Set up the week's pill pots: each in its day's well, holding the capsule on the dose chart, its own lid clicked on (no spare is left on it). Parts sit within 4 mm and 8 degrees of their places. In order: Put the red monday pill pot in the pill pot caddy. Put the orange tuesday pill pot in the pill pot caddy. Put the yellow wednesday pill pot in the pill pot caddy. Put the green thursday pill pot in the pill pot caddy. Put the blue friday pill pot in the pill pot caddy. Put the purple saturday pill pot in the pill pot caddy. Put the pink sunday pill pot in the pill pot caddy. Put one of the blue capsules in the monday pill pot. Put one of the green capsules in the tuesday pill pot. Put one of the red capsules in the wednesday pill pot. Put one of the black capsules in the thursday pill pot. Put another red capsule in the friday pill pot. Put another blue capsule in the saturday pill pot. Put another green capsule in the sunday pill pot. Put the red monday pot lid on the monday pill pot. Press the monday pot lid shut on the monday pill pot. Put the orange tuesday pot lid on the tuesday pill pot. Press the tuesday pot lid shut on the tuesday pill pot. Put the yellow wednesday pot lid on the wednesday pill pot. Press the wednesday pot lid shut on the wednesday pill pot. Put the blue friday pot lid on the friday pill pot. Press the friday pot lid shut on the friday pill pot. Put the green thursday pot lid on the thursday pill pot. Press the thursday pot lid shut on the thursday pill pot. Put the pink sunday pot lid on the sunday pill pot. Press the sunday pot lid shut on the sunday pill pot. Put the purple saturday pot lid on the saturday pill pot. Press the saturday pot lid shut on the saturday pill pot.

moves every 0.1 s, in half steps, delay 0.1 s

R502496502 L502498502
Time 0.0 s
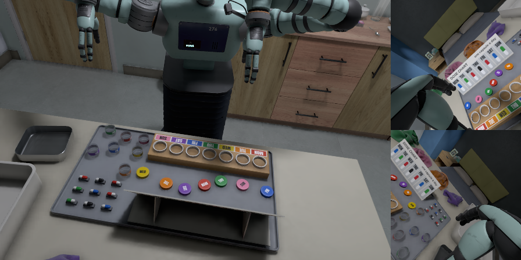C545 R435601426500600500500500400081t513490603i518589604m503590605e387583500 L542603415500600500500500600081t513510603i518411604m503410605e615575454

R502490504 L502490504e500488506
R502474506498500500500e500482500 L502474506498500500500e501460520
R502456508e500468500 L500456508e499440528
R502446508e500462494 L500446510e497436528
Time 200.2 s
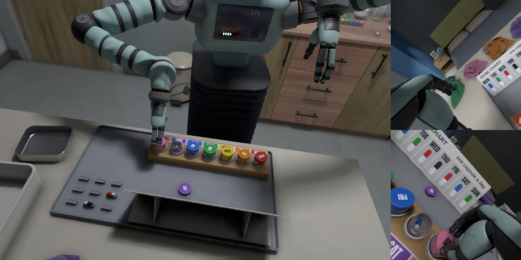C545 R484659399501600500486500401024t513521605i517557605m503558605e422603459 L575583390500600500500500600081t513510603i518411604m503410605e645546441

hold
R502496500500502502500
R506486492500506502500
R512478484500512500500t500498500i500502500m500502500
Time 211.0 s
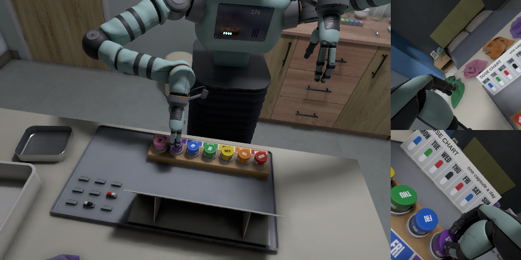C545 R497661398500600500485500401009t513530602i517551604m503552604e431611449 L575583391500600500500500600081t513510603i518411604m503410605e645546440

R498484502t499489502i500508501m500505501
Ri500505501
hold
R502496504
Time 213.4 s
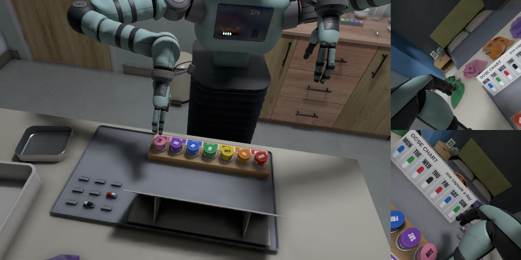C545 R486640399500600500485500401081t513490603i518589604m503589605e422593456 L575583391500600500500500600081t513510603i518411604m503410605e645546441

hold
R500496504
hold
R502496504
hold
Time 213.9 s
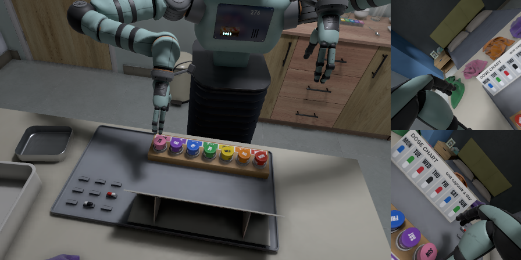C545 R486640399500600500485500401081t513489603i518589604m503589605e422593457 L575583391500600500500500600081t513510603i518411604m503410605e645546441

hold
hold
hold
hold
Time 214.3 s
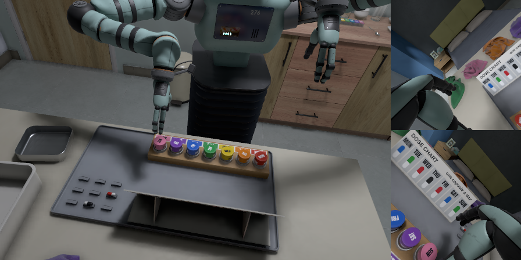C545 R486640399500600500485500401081t513489603i518589604m503589605e422593456 L575583391500600500500500600081t513510603i518411604m503410605e645546441

hold
hold
hold
hold
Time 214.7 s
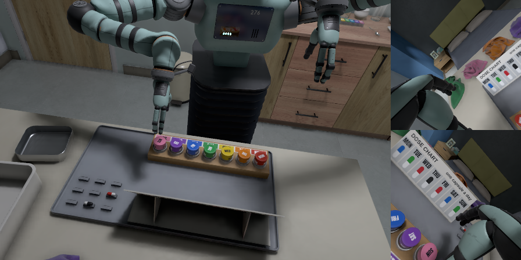C545 R486640399500600500485500401081t513489603i518589604m503589605e422593456 L575583391500600500500500600081t513510603i518411604m503410605e645546441

done
